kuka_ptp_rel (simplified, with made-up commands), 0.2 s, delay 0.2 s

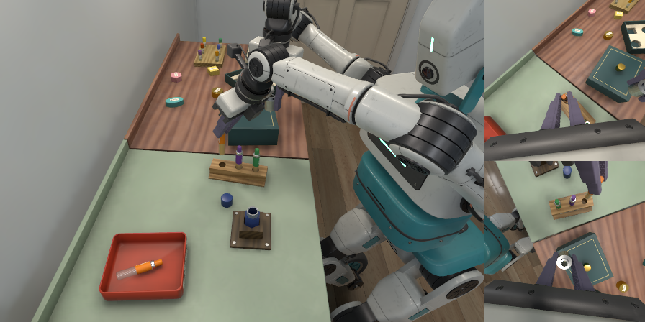R joints 121 61 -82 113 -60 115 -163, 340 -281 148, 0 0 -100, 68 -74 0, 32. L joints 130 -7 -110 65 -46 57 4, 497 -194 147, 25 -44 -87, -87 -49 0, 16. Torso joints 206. Base. Camera 646 463 654, -22 -71 -67, -96 27 3

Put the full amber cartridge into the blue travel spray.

R: PTP_REL {A1 -0.01, A2 0.15, A3 0.02, A4 0.05, A5 -0.01, A6 0.00, A7 -0.09}
R: GRIP(23.4)
L: PTP_REL {A1 2.22, A2 7.46, A3 -0.50, A4 7.95, A5 0.16, A6 -0.50, A7 -0.35}
L: GRIP(10.3)
